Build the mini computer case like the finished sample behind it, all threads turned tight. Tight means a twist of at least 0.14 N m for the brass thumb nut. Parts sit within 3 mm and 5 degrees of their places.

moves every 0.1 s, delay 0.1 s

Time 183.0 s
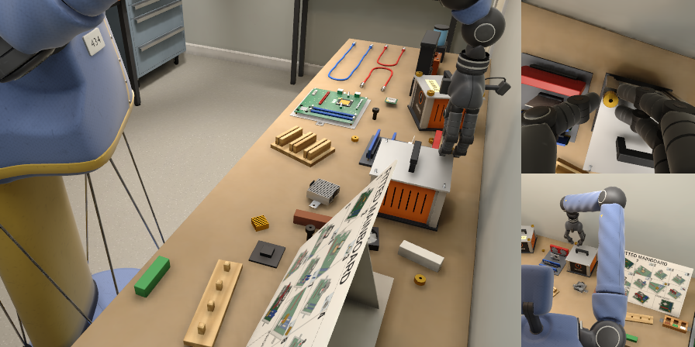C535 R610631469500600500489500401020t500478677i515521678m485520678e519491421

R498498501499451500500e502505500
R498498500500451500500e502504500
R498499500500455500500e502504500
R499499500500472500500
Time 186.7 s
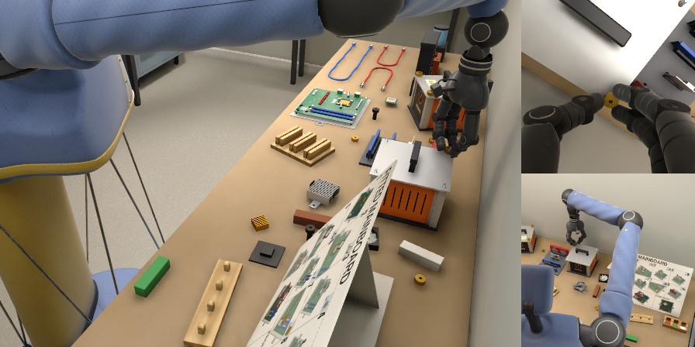C535 R610631468500600500494500600008t500484676i515514678m485516678e529531397

R498499502500548500500t500505499i500498499e501502503
R498499502500548500500t500504499e501501503
R498499502500548500500e501503502
R498499502500547500500t500504498i500499499m500497499e501503502
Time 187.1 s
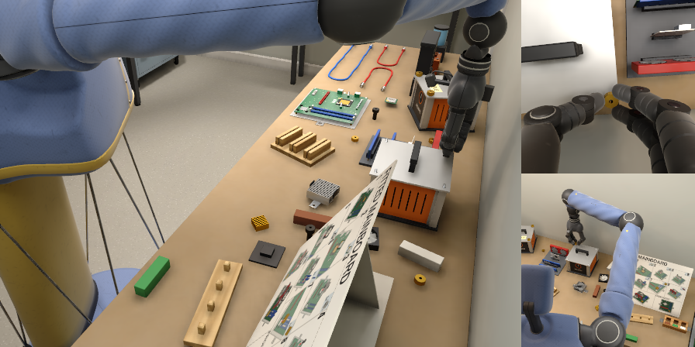C535 R610631468500600500561500579008t500484677i515514678m485516678e529532397

R498499502500548500500t500503499e501503502
R499499502500548500500m500498499e501502503
R499499502500548500500t500504498i500497499m500497498e502503504
R499498502500546500500t500503499i500498500m500497499e502503504
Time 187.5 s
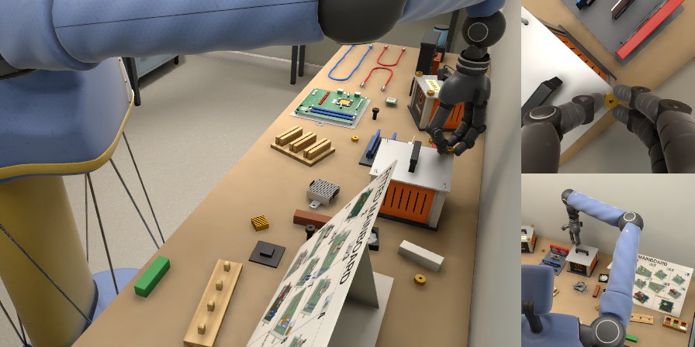C535 R609631469500600500598500521009t500484677i515515678m485516678e529532397

R499498502500531500500t500501500i500499500m500499500e501499504
R499498501500509499500t500499500i500501500m500501500
R499498500500482499500t500498500i500503500m500502500e500493504
R499499500500461500500t500497500i500504500m500504500
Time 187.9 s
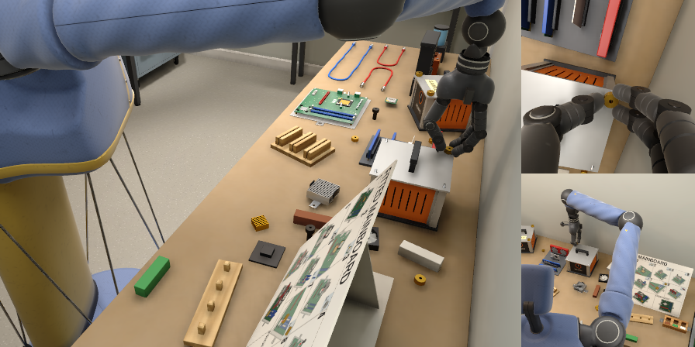C535 R610631469500600500598500478010t500483677i515515678m485516678e529531398

R499498500500451500500t500496500i500505500m500504500
R500498500500449500500t500496500i500503500e500489507
R500498500500449500500
R500498501500450500500
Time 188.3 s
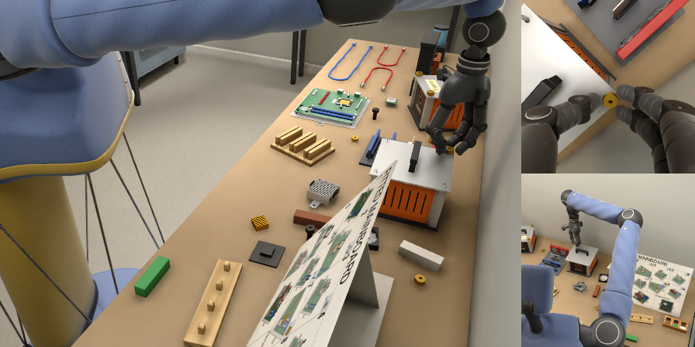C535 R610631469500600500591500541019t500479677i515520678m485520678e528525399

R500499500500449500500e499489508
R500498500500449499500
R499498501500450499500
R499498502500450500500e499487511
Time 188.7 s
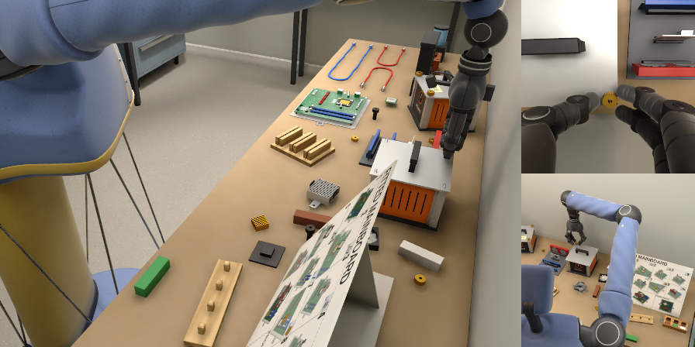C535 R610631468500600500539500592020t500478677i515520678m485521678e527519401

R500499502499449500500
R500498502499447500500
R499498501500447500500e499486512
R500498501500448500500
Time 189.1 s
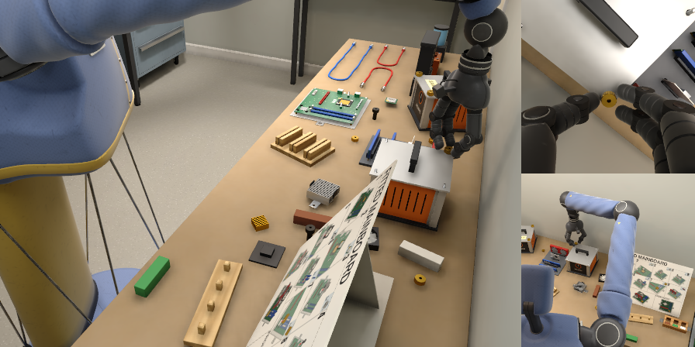C535 R610631469500600499465500594020t500478677i515520678m485521678e526513405

R500498501500447499500
R499499502500447499500e497485514
R499498502500447500500
R498498503500446500500
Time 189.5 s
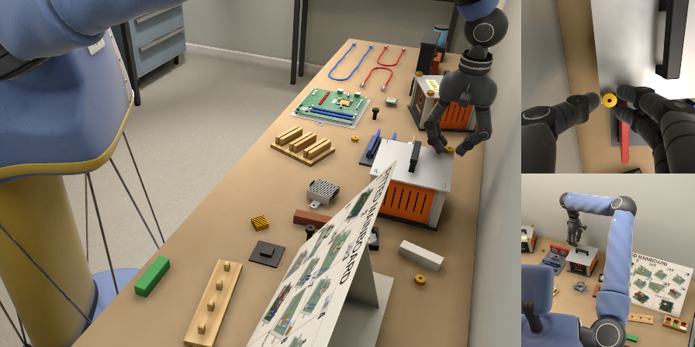C535 R611631469500600500410500543020t500478677i515520678m485521678e524505409

R498498503500445500500
R499498502500445499500e496484518
R498498501500446499500
R498498501500448500500
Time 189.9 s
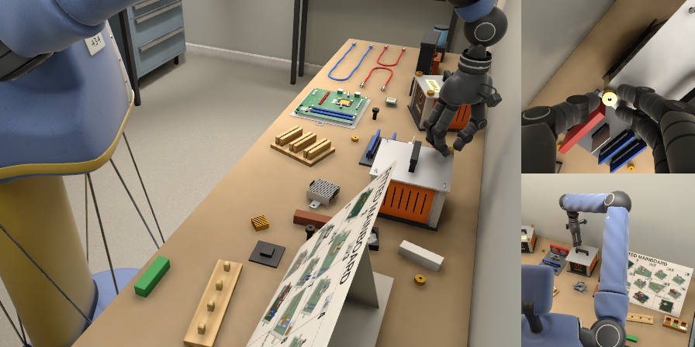C535 R611631469500600500407500464020t500478677i515520678m485521678e522497416

R498498501500450500500
R498498501500452500500e500497509
R498499501500451499500e502503501
R498499501500452499500e503505499
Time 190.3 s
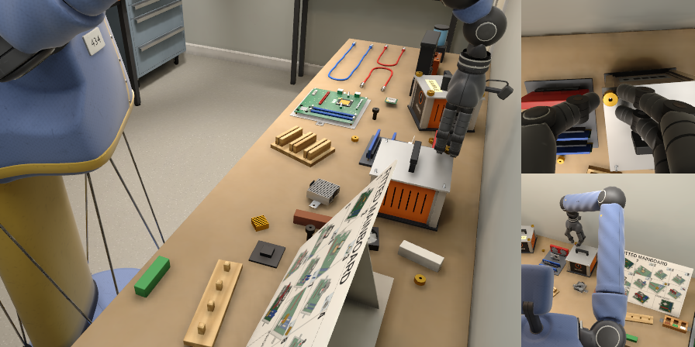C535 R610631469500600500456500410020t500478677i515520678m485521678e520491422

R498499500500452500500e502505500
R498498500499451500500e502505501
R498498500499451500500e503505501
R498498501500452500500e503505500
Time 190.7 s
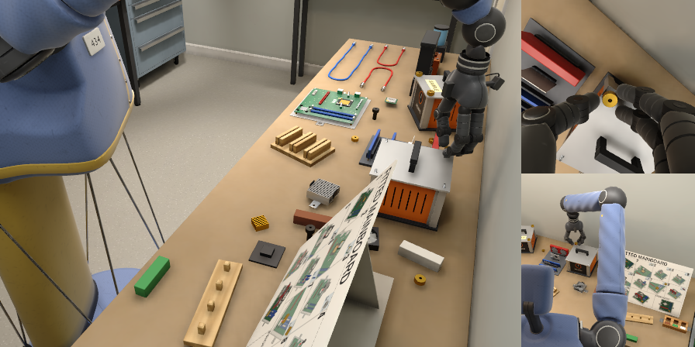C535 R610631469500600500526500403020t500478677i515520678m485521678e519491421

R498499500500456500500e503505500
R498499500500474500500
R499498500500491500500
hold
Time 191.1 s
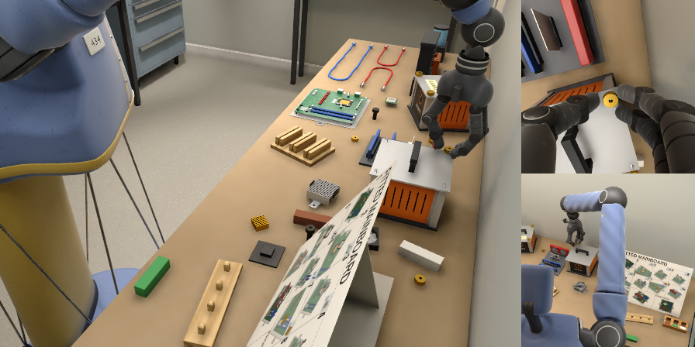C535 R609631469500600500575500434020t500478677i515520678m485521678e519491421

hold
R499499502500500500500t500506500i500495500m500495500e504508500
Re505511497
Rt500506500i500495500m500495500
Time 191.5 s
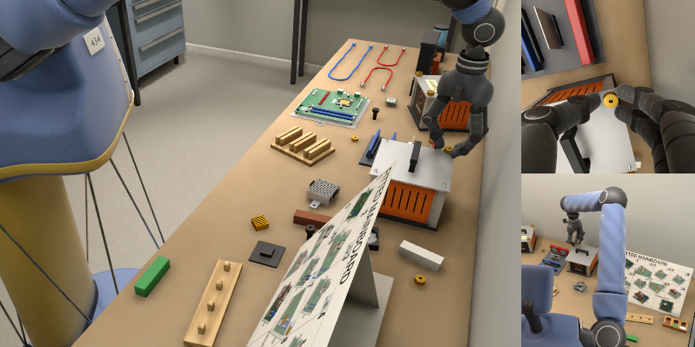C535 R609631469500600500576500435015t500481677i515518678m485519678e519491420

R499499501500502500500t500502499i500499500m500499500e506512495
R499499501500507500500t500505498i500497499m500497499e508518490
R499500501500514500500t500508496i500494497m500495497e508521487
R499499501500530500500m500495498
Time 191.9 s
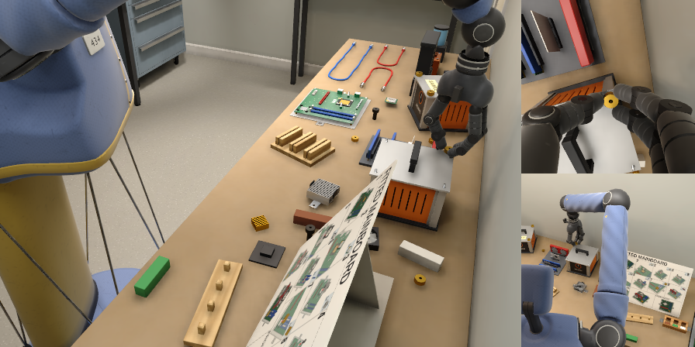C535 R610631469500600500571500429010t500483677i515515678m485516678e521495417

R500499502500545500500t500509497i500494498m500494498
R500498502500552500500t500510496i500492497m500494498
R500498501500554500500t500511496m500493498
R500498501500554500500t500510496m500494498
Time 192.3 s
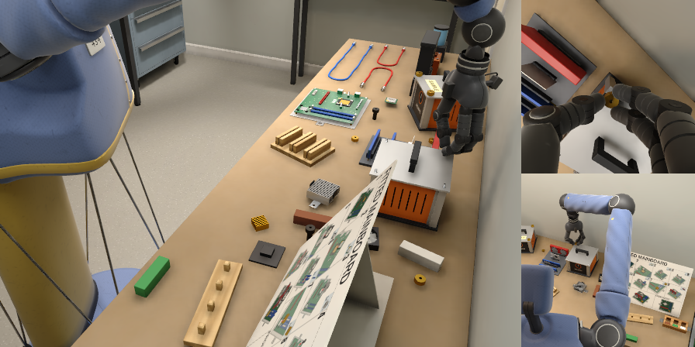C535 R610631470501600500514500401007t500485676i515515677m485514677e523502410

R500499500500554501500
R499499500500552501500
R499499500499547500500t500509497i500494498
R499499500499544500500m500496499e504512501
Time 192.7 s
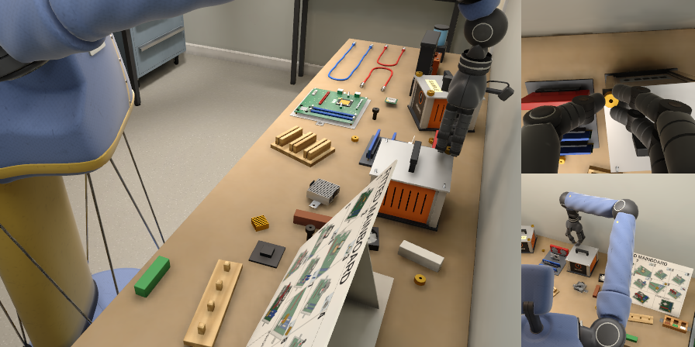C535 R611631470500600500441500420007t500485676i515514677m485513677e525511405

R499498501500545500500
R498499501500549500500t500508497
R498499500500550500500t500507497i500495499m500497499
R498499500500551501500t500506497i500496499m500498499e505517499
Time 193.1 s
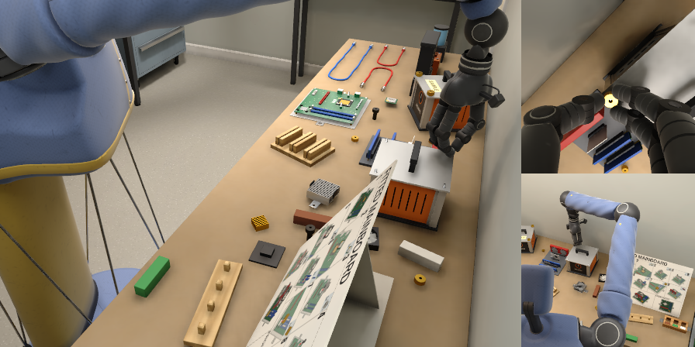C535 R611631469501600500403501476007t500484677i515514677m485513677e527516403

R498499500500552501500i500497499
R498499501500552500500t500506498
R498499501500551500500
R497499501500551500500t500507497i500496498
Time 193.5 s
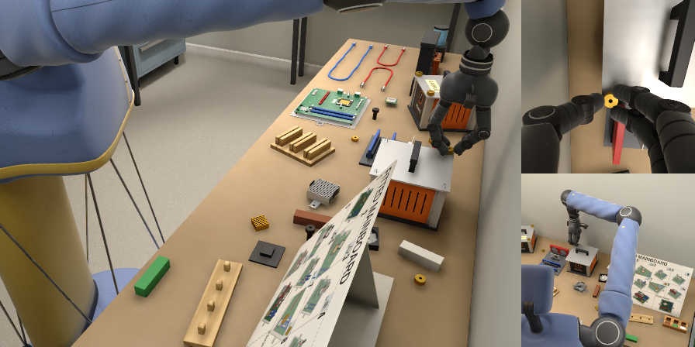C535 R611631468501600500413500549008t500484676i515514678m485514677e528523400

R498499501500550501500t500507497e504514502
R498499501500550501500
R497498502499549500500m500497499
R497499501500550500500t500508497i500495498m500496499
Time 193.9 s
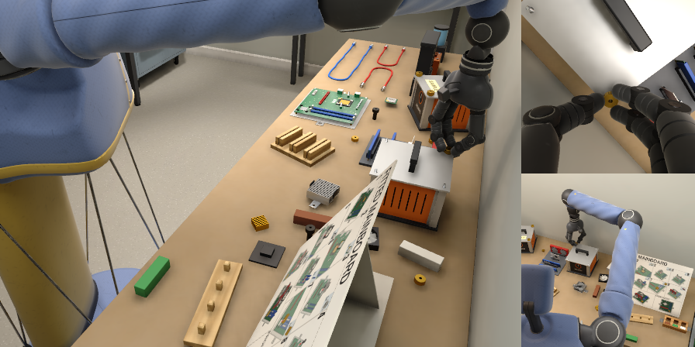C535 R611631468500600500469500595007t500484676i515514677m485514677e528528398

R498499502500548500500e503512502
R498499502500547500500e502506503
R498499502500548500500e501503502
R498499502500548500500e501503502
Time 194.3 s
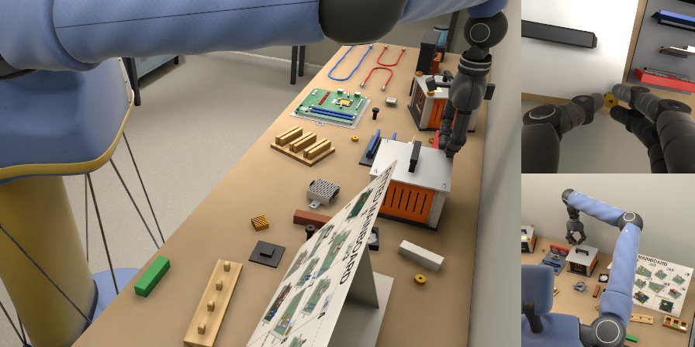C535 R610631468500600500538500592007t500485676i515514677m485514677e529532397

R498499502500547500500e501503502
R498499503500548500500e502503504
R498498503500548500500e501504502
R499498503500547500500e501503503
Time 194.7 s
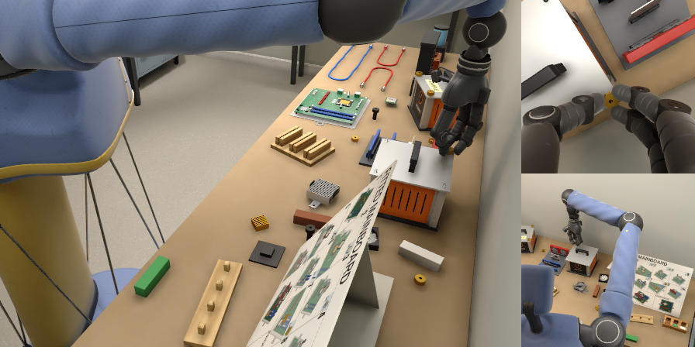C535 R610631469500600500589500546007t500485676i515514677m485514677e529532397

R499499502500547500500t500507498i500496499m500497499e501502503
R499498502500546500500t500505498i500497499e501501503
R499498502500531500500t500502499i500499499m500499499
Rt500499500i500501500m500501500e501496505
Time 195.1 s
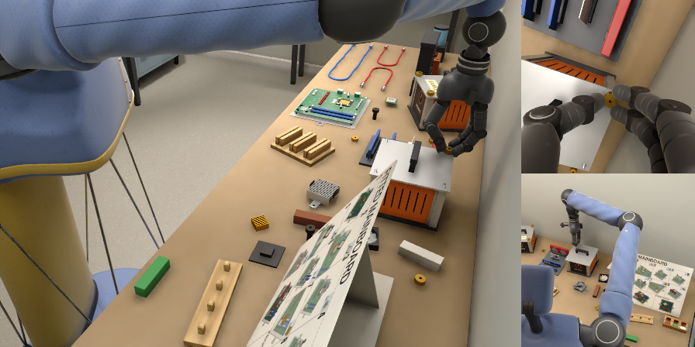C535 R610631469500600500598500482007t500484676i515514678m485514677e529532398

R499498501500485499500t500498500i500502500m500502500
R499497500500462499500t500497500i500503500m500503500
R499499500500451500500t500497500i500504500m500504500e500491506
R500499500500450500500i500503500
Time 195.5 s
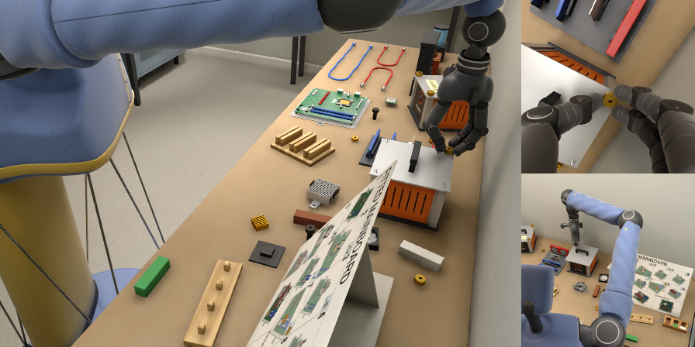C535 R610631469500600500599500512013t500481677i515517677m485516677e528529398

R500498500500450500500t500498500m500503500
R500498500500449500500i500501501e499489507
R500498501500450500500t500499500i500501501
R500498501500450499500t500499500i500501500m500501501e499486509
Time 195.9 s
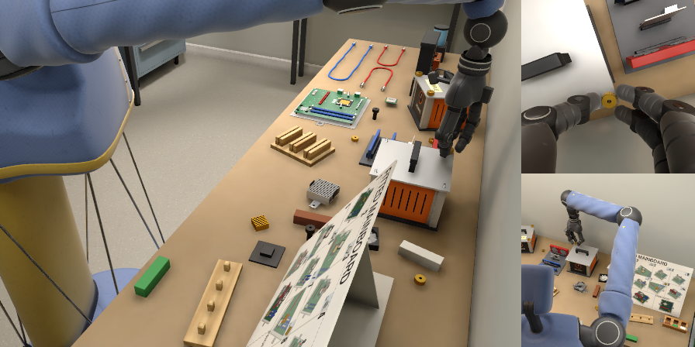C535 R610631468500600500565500576018t500479677i515519678m485520677e528523400

R499499501500449500500i500501500
R500498501500449500500
R500499501500449500500
R500498501500448499500e498486510
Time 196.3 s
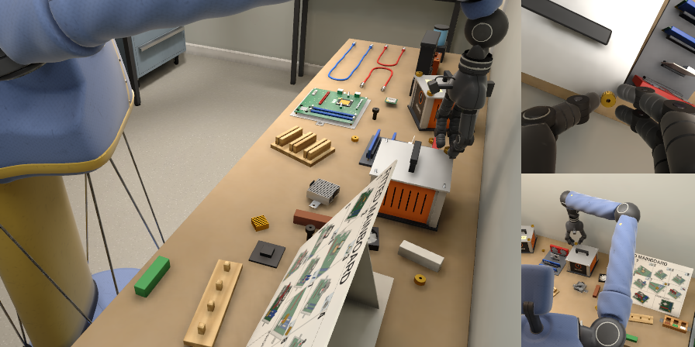C535 R611631469500600500496500600020t500478677i515520678m485521678e527517403

R500498502500447499500
R499498502500447500500
R499498502500446500500e498485515
R499498502500446499500
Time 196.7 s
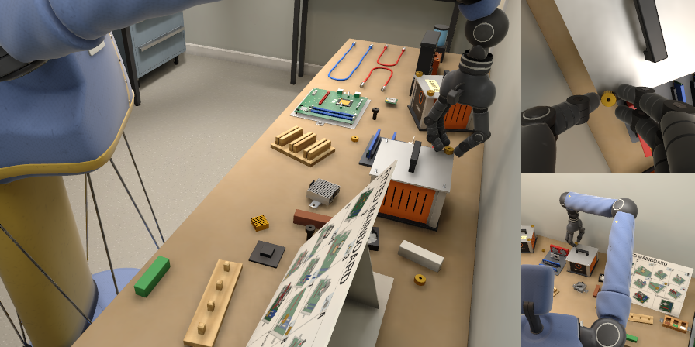C535 R611631469500600500427500568020t500478677i515520678m485520678e525510407

R499498502500446499500
R498498501500445500500e497484517
R499498502500445500500
R499498503500445499500
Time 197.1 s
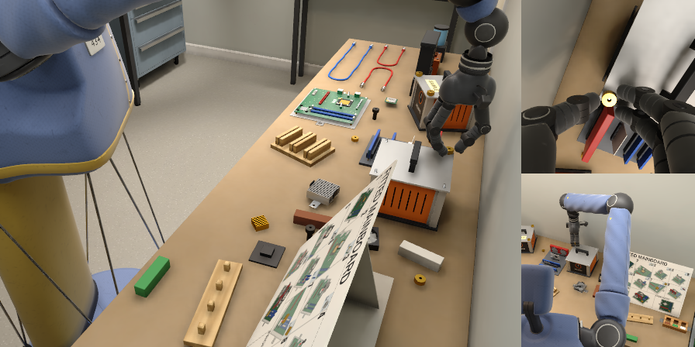C535 R611631469500600500400500494020t500478677i515520678m485520678e523501412

R498499502500445499500
R498498501500448499500e495485520
R498498501500451500500e497490516
R498498501500451500500e500498508
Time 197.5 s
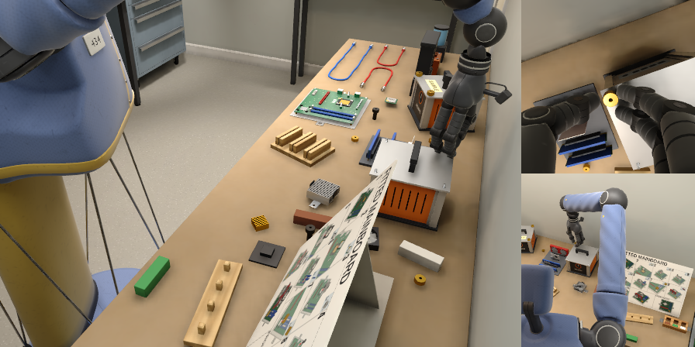C535 R610631469500600500433500425020t500478677i515520678m485520678e520493420

R498499500500452500500e502503501
R498500500500451500500e502505500
R498498500500452500500e502505500
R497498501500452499500e502504500
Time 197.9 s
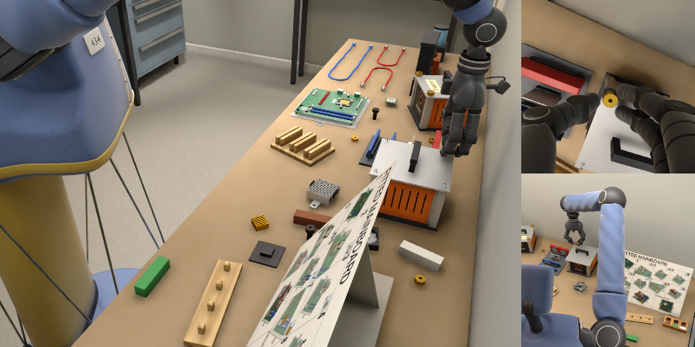C535 R610631469500600500499500400020t500478677i515520678m485520678e520491421

R498498501500451499500e502504500
R498499500500451500500e503505501
R499499500499456500500e503506501
R499498500500474500500
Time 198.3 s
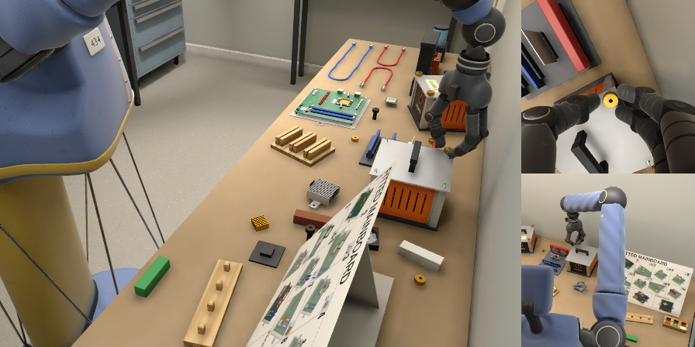C535 R610631469500600500564500423020t500478677i515520678m485520678e519491421

R498498501500490500500
hold
R499499501
hold
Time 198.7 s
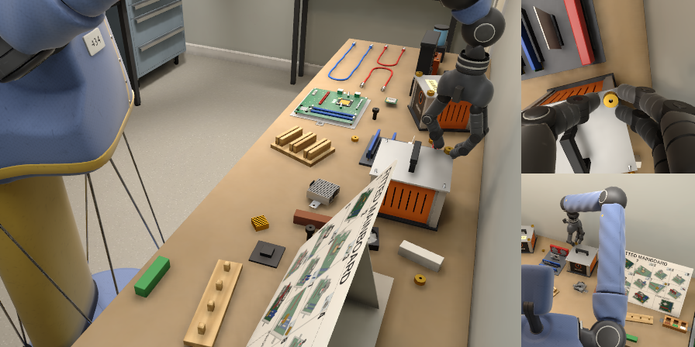C535 R609631469500600500576500434020t500478677i515520678m485520678e519491421

hold
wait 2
Re504507498
R498499500t500504500i500496500m500495500
R498499500t500505500i500495500
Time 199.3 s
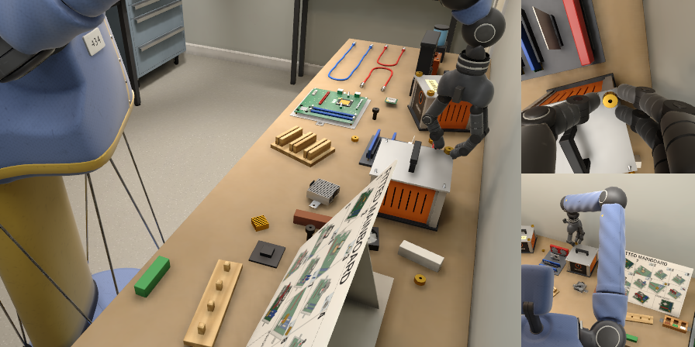C535 R610631469500600500575500434020t500478677i515520678m485520678e520491420

Rt500505500i500495500m500494500
Rt500505500i500495500m500494500
Rt500499500i500500499m500494500
Rt500499499i500500499m500494499
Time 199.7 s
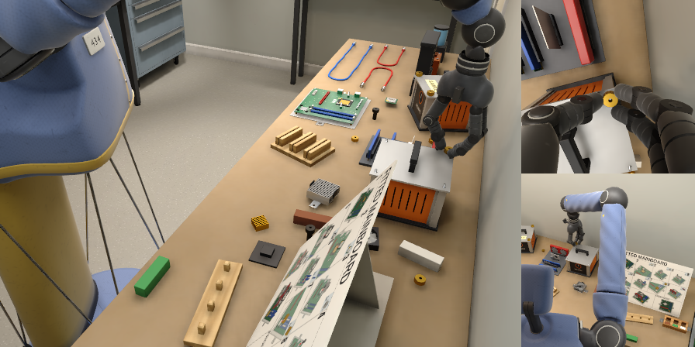C535 R609631469500600500575500434011t500483677i515517679m485514679e520491420

Rm500493499
Rt500511496i500491497m500492496
Rt500518493i500486495m500488494
Rt500519493i500485495m500487494
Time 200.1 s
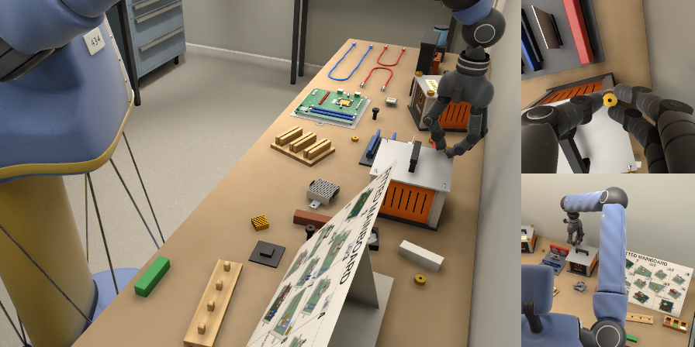C535 R609631469500600500575500434007t500483676i515515678m485510678e520492420

Rt500519492i500485495m500486494
Ri500485494
R499499501500504500500e505511496
R499499501500523500500i500484493m500485493e508520487
R500500501500544500500t500516493i500488495m500488494
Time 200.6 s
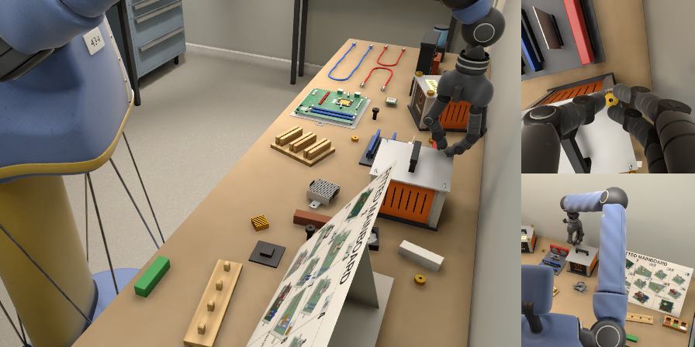C535 R609631469500600500574500433003t500486675i515513677m485510678e520492419

R500503502500554500500t500507497i500491496m500492496
R500503502500557500500i500490496
R500503501500556500500t500508496m500493497
R500503501500555500500t500509496i500489496
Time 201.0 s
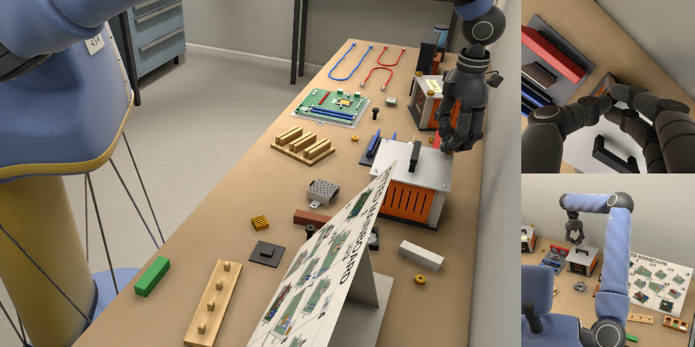C535 R610630469500600500512500401000t500493673i515512677m485505675e523501411

R500503501500554501500i500488495m500492496
R500503500500555501500t500510495m500491496
R500503500500554500500
R500503500500554500500t500512494i500487494m500491496e506521495
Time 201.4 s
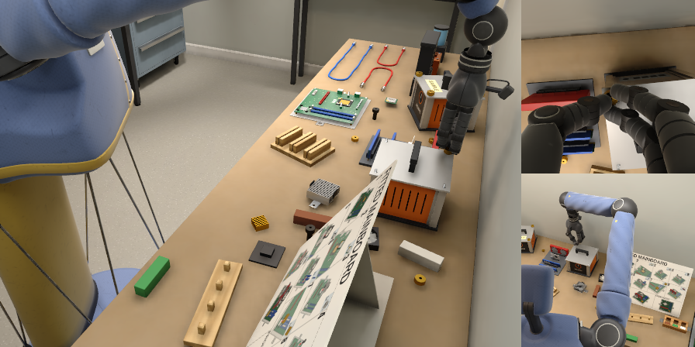C535 R611630469500600500438500422000t500493673i515512677m485505675e525510406

R499502500500554500500
R499502500499553501500t500513493i500485493m500490495
R499502499500552501500
R499502499500552500500t500514493i500484493m500489495
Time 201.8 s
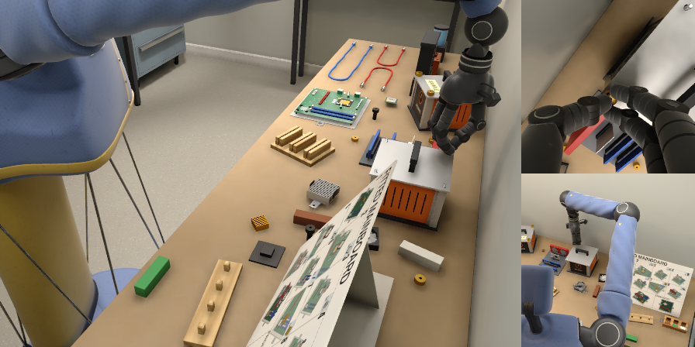C535 R611630469500600500401500488000t500493673i515512677m485504675e527517403

R498502499500552500500t500515492m500488494
R498502499500552500500e504518497
R498502499500552500500t500516491i500483492m500488494
R498502500500552500500
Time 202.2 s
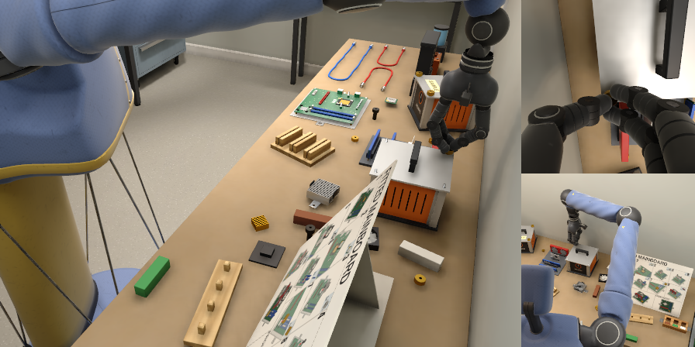C535 R611630469501600500419500559000t500493673i515512677m485504675e528523400

R498502500500552501500
R497502500500551501500e503516499
R497502500500550500500
R497502500500550500500
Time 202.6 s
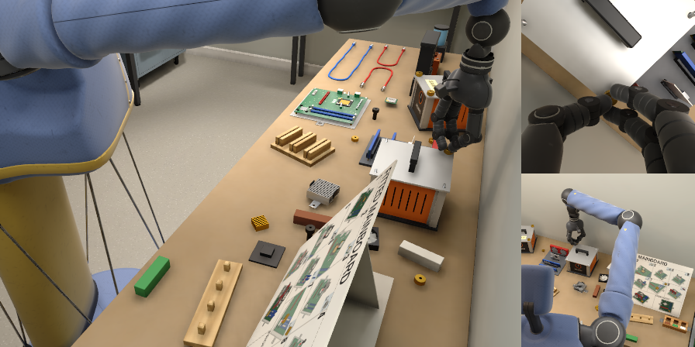C535 R611630468500600500481500598000t500493673i515511677m485504675e529529399

R497502500500549500500e502510500
R497502501500549500500e501504501
R497502501500550500500e501503501
R497502501500550500500e503505504
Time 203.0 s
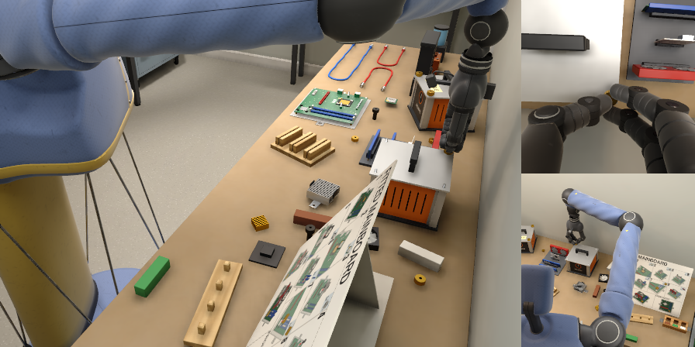C535 R610630468501600500550500587000t500494672i515511677m485504675e529532397

R497502501500550500500e503505504
R498502502500550500500e502505503
R498502502500545500500e501498504
R498502501500536500500e499490504
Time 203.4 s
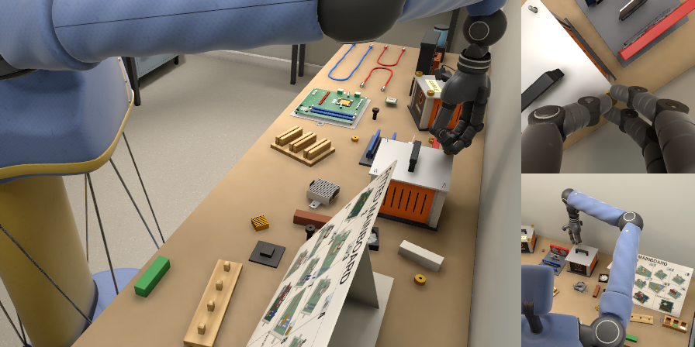C535 R610630468500600500594500533000t500494672i515511677m485504675e529532397

R498502501500523500500
R498502501500511500500e501498504
hold
hold
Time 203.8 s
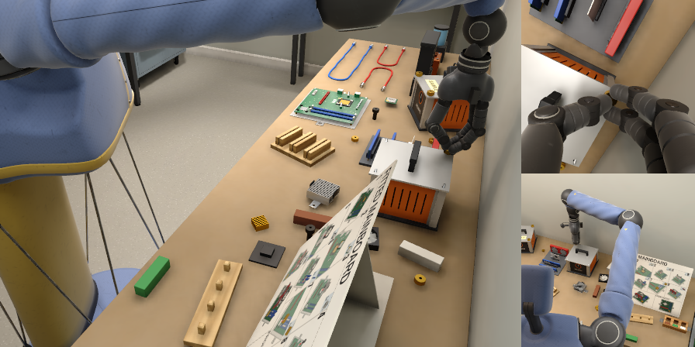C535 R610630469500600500600500499000t500494672i515511677m485504675e528528398

R499500501500500500500
R499498500500499500500t500511494i500487494m500492496e501496505
Rt500499500i500498498m500504500
R499497501t500491503i500504500m500511502
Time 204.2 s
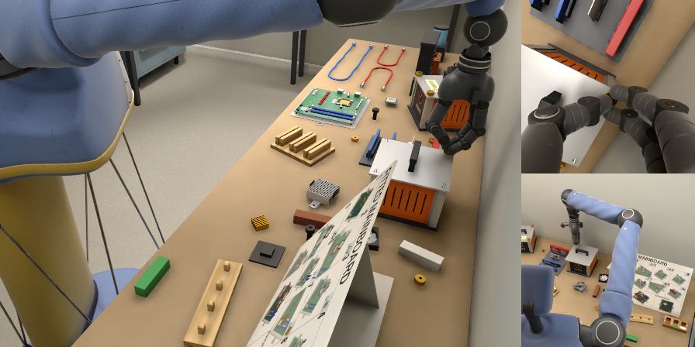C535 R610630469500600500600500501000t500493673i515511677m485504675e528526399

R499492501t500482504i500512501m500519503e500495504
R499486501t500478505i500514502m500522504e499488506
R498479501t500486503i500509501m500514502e497482506
R499476502499499499500t500496501i500503501m500504501e498488505
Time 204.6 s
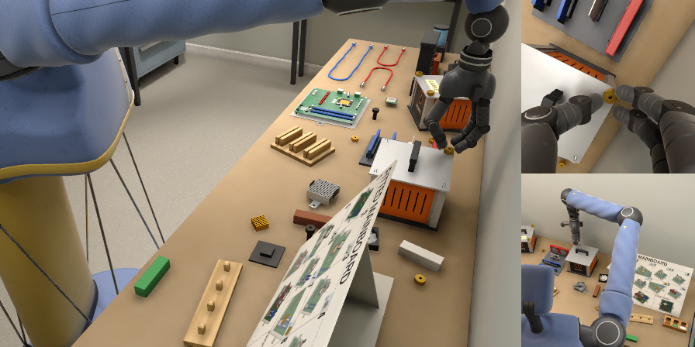C535 R610628469500600500600500500020t500478676i515521678m485520678e527522399

R500483506500493497500t500501500m500499500
R502496512500486495500t500502500i500499500
R503503518500478492500
R505505524500471488500
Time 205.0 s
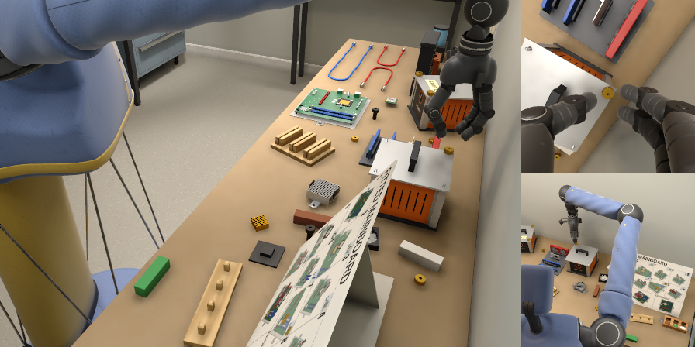C535 R610622471504600500599496510027t500474677i515524679m485524678e526518399

R506506531498462485500e498496498
R508507535495456483500e499493504
R509509540493453484500e502495512
R510510540491452486500e504497518
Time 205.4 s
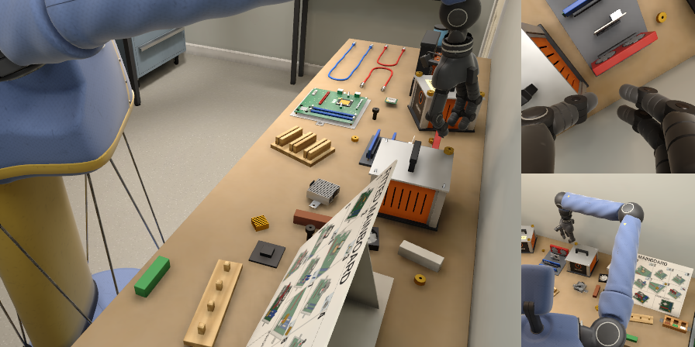C535 R614625483522597504578480559026t500475677i515523678m485523678e525515399

R510512541489451490500e506497529
R511513541487452494500e508497540
R512514542486452499500e509498554
R512514541485453503500e509502565
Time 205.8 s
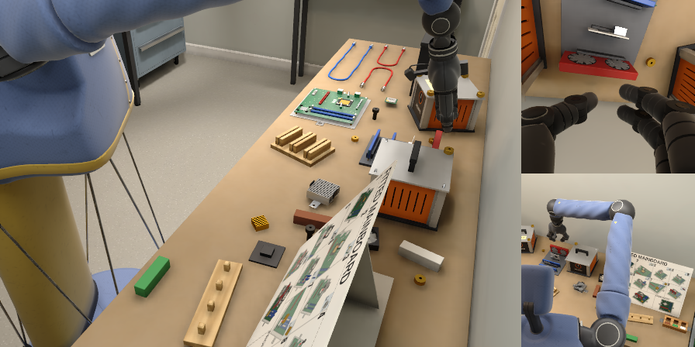C535 R619631500531595508518485597026t500475677i515523678m485523678e527512412

R511514536487457506500e507507568
R510514532489462508500e505512570
R509515528491466509500e505523570
R508519527492468509500e506540569
